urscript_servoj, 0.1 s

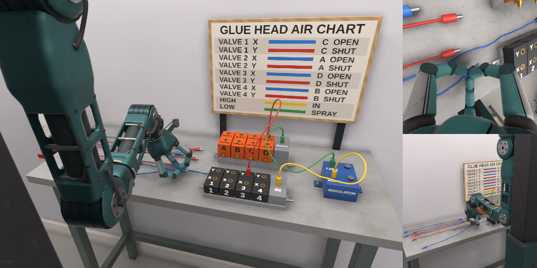R joints -13 -7 112 1 -69 135, 421 12 24, 18 -41 -89, -67 -72 19, 8, tips 0 -14 136, 7 4 132, -13 7 136. Torso joints 766. Base. Camera -189 -326 534, 80 35 -48, 37 -93 -5
servoj([-0.2190, -0.1181, 1.9615, 0.0192, -1.2104, 2.3499])
rq_move(242)
set_thumb([0.000, -0.014, 0.136])
set_index([0.007, 0.004, 0.132])
set_middle([-0.013, 0.007, 0.136])
set_torso([0.766])
set_base([0.000, 0.000, 0.0000])

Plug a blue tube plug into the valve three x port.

servoj([-0.0923, -0.1810, 2.1584, 0.1336, -1.1956, 2.3823])
rq_move(255)
set_thumb([0.000, -0.011, 0.134])
set_index([0.007, 0.004, 0.134])
set_middle([-0.009, 0.005, 0.133])
set_base([0.000, 0.000, 0.0003])
